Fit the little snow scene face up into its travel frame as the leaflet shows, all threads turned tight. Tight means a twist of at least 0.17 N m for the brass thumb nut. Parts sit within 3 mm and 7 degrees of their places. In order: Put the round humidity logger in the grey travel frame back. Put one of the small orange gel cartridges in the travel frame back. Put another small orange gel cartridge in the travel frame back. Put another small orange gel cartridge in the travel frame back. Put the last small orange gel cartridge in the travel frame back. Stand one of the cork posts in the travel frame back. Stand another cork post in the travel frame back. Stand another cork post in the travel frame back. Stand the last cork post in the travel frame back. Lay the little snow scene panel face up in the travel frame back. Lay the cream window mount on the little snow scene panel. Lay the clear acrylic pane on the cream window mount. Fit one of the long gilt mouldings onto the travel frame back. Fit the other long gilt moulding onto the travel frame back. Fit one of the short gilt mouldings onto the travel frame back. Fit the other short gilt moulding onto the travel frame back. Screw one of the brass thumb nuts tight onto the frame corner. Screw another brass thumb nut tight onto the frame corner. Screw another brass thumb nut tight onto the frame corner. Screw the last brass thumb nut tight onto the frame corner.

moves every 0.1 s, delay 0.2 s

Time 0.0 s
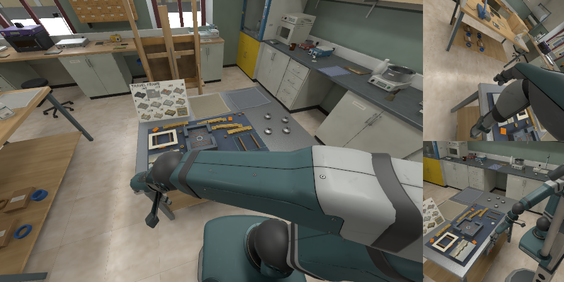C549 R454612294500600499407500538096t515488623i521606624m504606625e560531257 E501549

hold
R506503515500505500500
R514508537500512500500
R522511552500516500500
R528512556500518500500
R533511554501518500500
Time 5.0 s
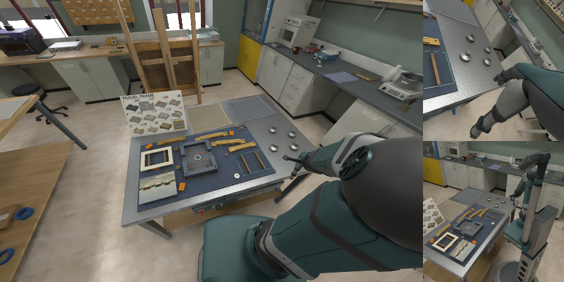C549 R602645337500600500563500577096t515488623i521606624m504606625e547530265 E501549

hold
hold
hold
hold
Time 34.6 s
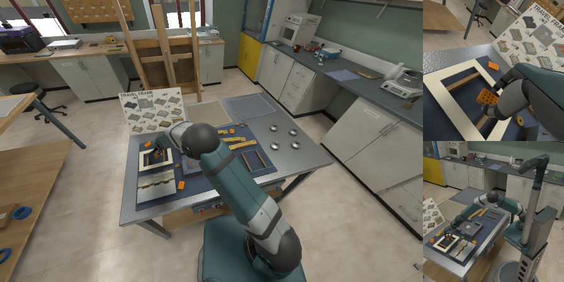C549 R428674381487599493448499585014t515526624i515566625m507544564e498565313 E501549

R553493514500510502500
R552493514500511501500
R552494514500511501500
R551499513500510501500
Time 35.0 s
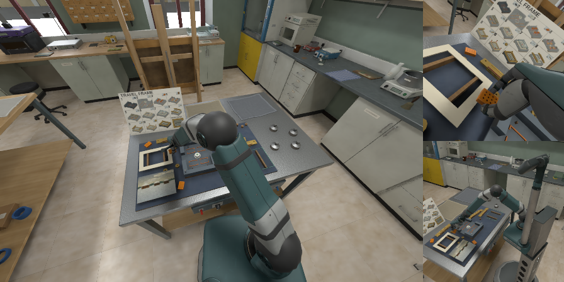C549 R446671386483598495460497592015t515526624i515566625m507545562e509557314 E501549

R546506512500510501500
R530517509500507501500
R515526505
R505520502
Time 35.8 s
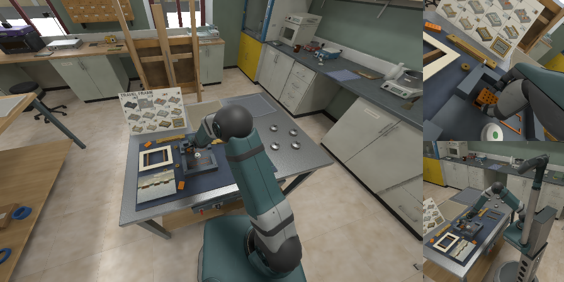C549 R468678392480598499475496597015t515526624i515566625m507545562e515558319 E501549

R501505500
R500506500500499499500
R500505500
hold
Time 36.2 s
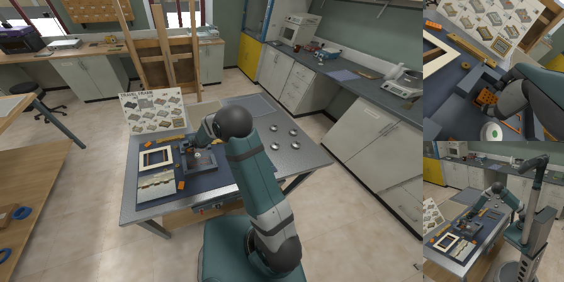C549 R468680392481598498474497597015t515526624i515566625m507545562e514559320 E501549

R500501500t500505499i501494499
Rt500502500i500498500
Rt500499500i500501500
Rt500497500i500503500
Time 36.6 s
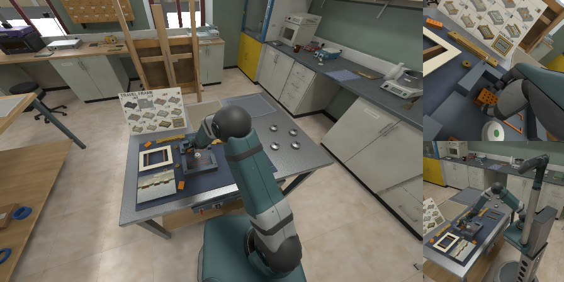C549 R468680392481598498474497596015t515526624i515567626m507545562e514560320 E501549

Rt500496500i500504500
hold
Rt500498500
Rt500498500
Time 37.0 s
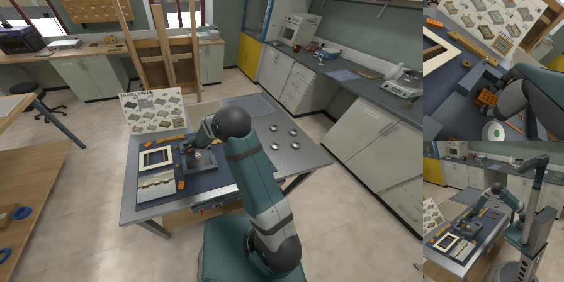C549 R468681392481598498474497596021t515522624i515571626m507545562e514560320 E501549

Rt500498500
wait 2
R500492500
R502484501t500504500i500493499m499499512
R509475504500502500500
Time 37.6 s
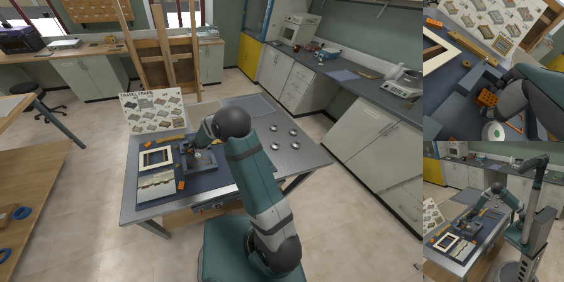C549 R468679392481598498474497596023t515521624i515571626m507545562e514559319 E501549

R518473508500505501500t500504500i500494500
R531482515499508501500t500504500i500496500
R542494521499510501500i500496500
R547500525499512501500t500503500i501495500
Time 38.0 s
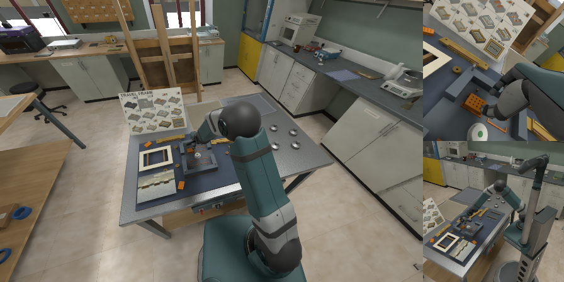C549 R476670396480598499480497598014t515525624i515564625m506544574e520554317 E501549

R548500525499512501500t500504500i501495500
R549500524499512501500i501495500
R550501524500512501500t499504500i500495500
R550501525500512501500t499504500i500495500
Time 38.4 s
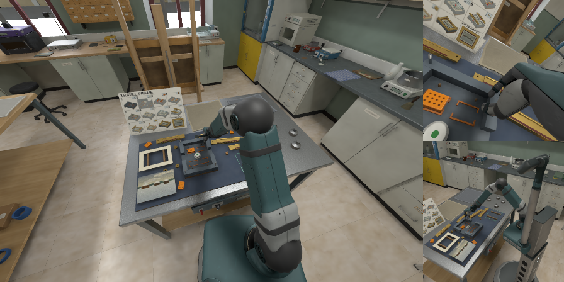C549 R498670407478598502500498600006t516530624i516558626m506544574e528554320 E501549

R549500525500512501500t499504500i500495500
R549500524500511501500t500504500i501495500
R549500523500511501500t500504500
R550501524500511501500t500504500
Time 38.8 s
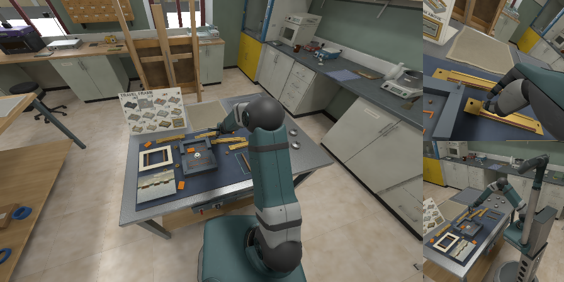C549 R515670416477597505515499599000t515534624i516553626m506544574e536557324 E501549

R549501524500511501500t500504500
R547506522500510501500t500504500
R542511520500509501500t500505500
R528522513500506501500t500505500
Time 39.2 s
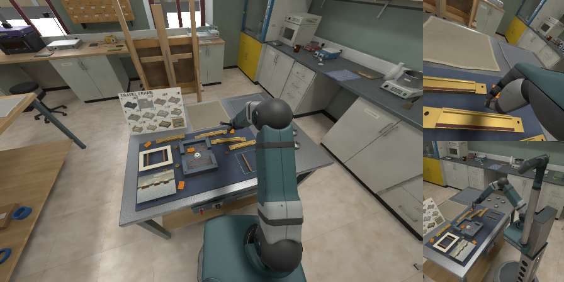C549 R535671426476597508530500595000t515538624i517551626m506544574e544561329 E501549

R513528506t501504499i501495499m500500499
R505519501t501504498m500500497
Ri500494498
R501500499t500504499i499498499m500500497
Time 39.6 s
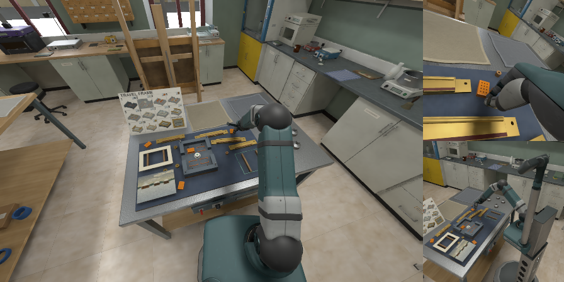C549 R543680430475597509535500594000t515539625i518550625m506544573e547568334 E501549

Ri500498499m500500499
Rt500504499i500499500
Rt501503499i500501500m500500501
Ri500502500m500500502
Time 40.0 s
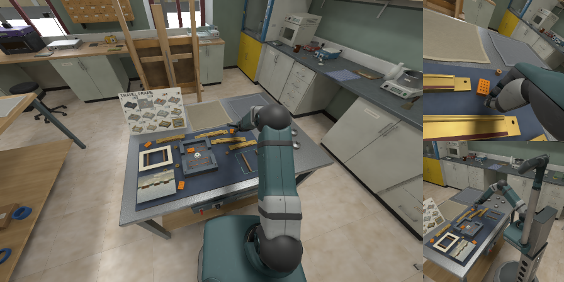C549 R543680430476597509535500594000t515538625i517550625m506544571e547568334 E501549

Rt500504499i501500500
Rt500504499i500501500
hold
Rm500500501
hold
Rt501503499
hold
hold
hold
Rt500504499i500501500
hold
hold
Rt500503499
hold
hold
Rm500500499
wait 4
R500507500
R499513500
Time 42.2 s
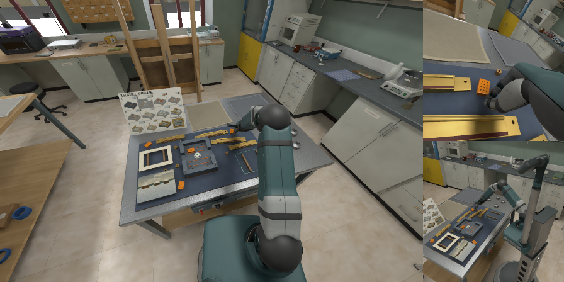C549 R543680430476597509535500594000t514538625i517549625m506544573e547568334 E501549

R499515500
R500512501
R501507502
R502502504i500502500
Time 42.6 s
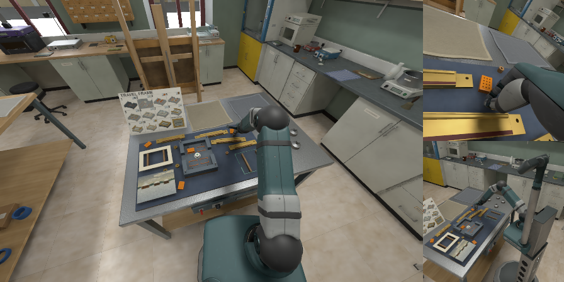C549 R542685430475597509535500594000t514538625i517549625m506544573e547572336 E501549

R504501507t500505498i500501500
R506501509500501500500m500500499
R507501511t501507498i501499500
R507501511500501500500t500505499i500501500m500500498
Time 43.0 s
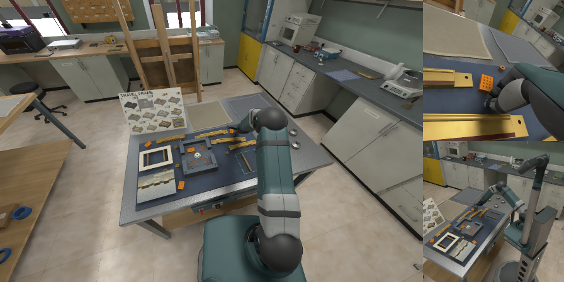C549 R544686433476597509536500593000t514538624i517549625m506544572e548574337 E501549

R506501512
R505501512t500506498i500499499m500500498
R504501512t500504498i500502500m500500499
R503501513t500506498i500500499m501500500
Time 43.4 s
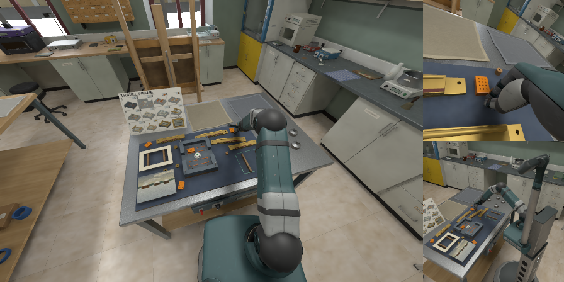C549 R546686437476597509537500593000t514537625i518548625m506544570e549577339 E501549

R501501514i500501500m500500499
R500501512t501507498i501500499
R499501508t501505498i500501500m500500498
R500500503t501506498m500500499
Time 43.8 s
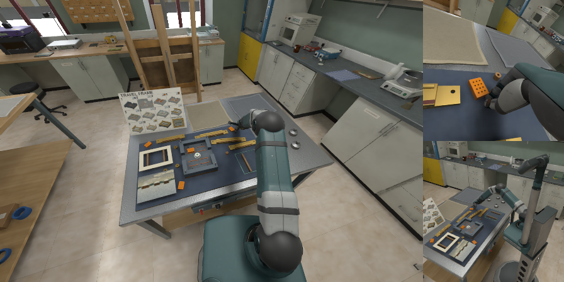C549 R547686443476597509537501593000t514538624i518548625m506544569e549581341 E501549

R501494500i500500499
R501487499t501504499i501502500
R501483499t501498500i500509502m500500501
R501485499500500500500t500486500i498524503m500500504
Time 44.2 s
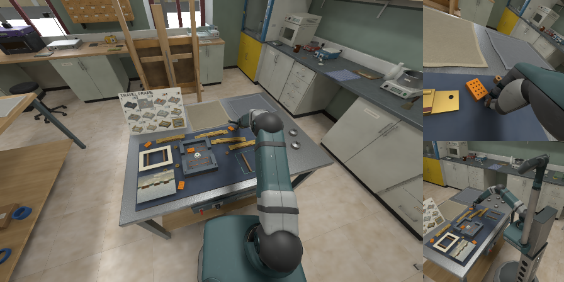C549 R547684443476597509537500593000t514538624i518548625m506544568e549580340 E501549

R501491500t500479500i498528502m500500506
Rt500482500i497526500
R500499500i498512498
Rt500497500i499503498
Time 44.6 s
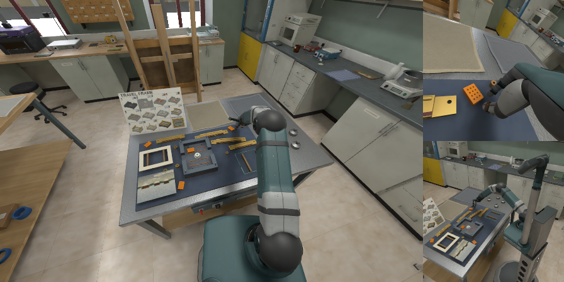C549 R547680443476597509537500593024t514520624i516574628m506544574e549577339 E501549

hold
R499500500501501501500t501499500i500500499
R494501503504507507500
R488502507508514513500
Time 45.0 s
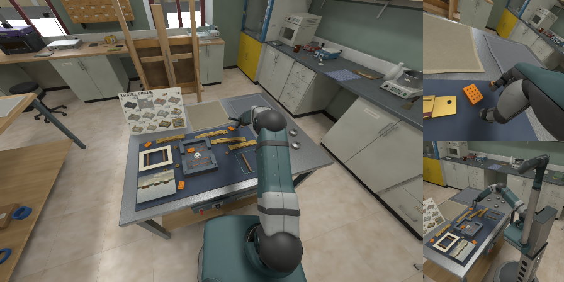C549 R547680443476596510538500593029t514516624i516577626m506544574e549577339 E501549

R484504508509516517500
R485504508509515517500
R491503505506509511500t500501500i500499500
hold
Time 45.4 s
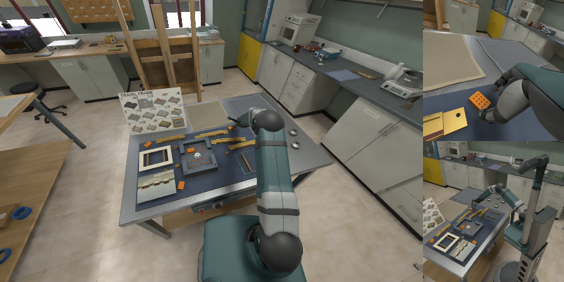C549 R541680446461589526554499584030t515516624i515578626m506544574e547579340 E501549

hold
hold
R500506500
R500512500
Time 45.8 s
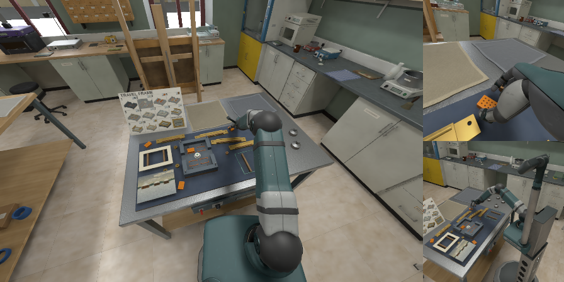C549 R540681448457585531559500581029t515517624i515577626m506544574e546579340 E501549

R500513500
R500510500
R500506500
hold
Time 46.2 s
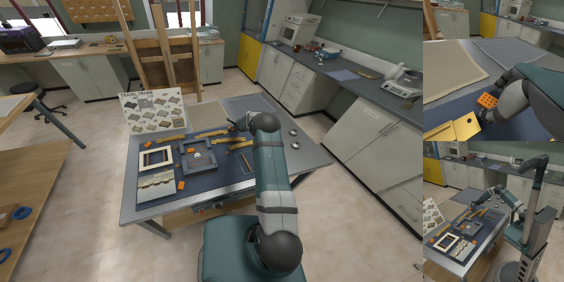C549 R540685447457585531559500581029t515517624i515577626m506544574e546583341 E501549

hold
Rt500505500i500495500
hold
Ri500495500
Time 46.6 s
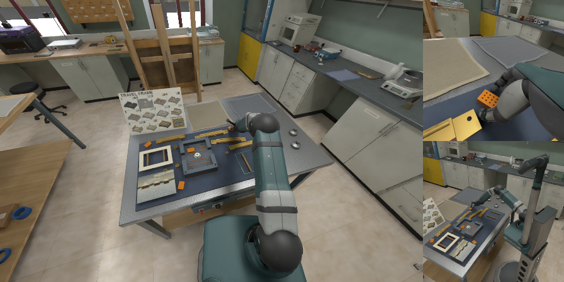C549 R540686448457585531559500581025t515519624i516574626m506544574e546583342 E501549

Rt500503500i500495500
Rt500503500i500495500
Rt500503500i500495500
Rt500504500i500494500
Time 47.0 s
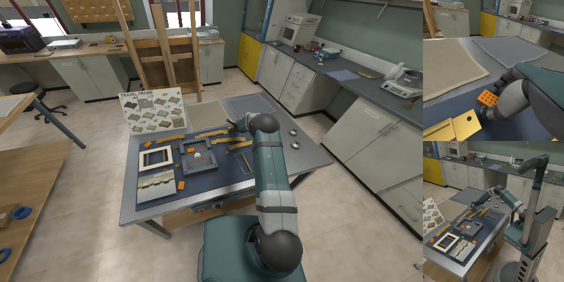C549 R540686448457585531559500581019t515522624i516569626m506544574e546583342 E501549

Ri500494500
Ri500496499
Rt500507499i500493498m500500497
Rt500508498i501493497
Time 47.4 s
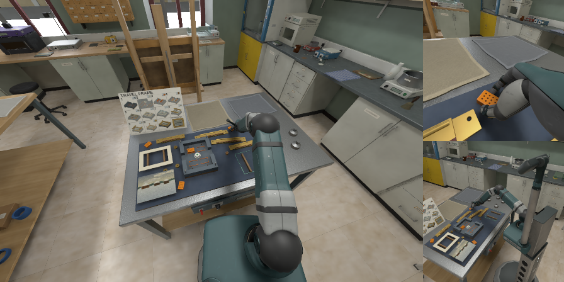C549 R540686448457585531559500581017t515523625i515566626m506544574e546583342 E501549

Rt500510498i501491498m500500497
Rm500500497
Rm500500497
Rm500500497
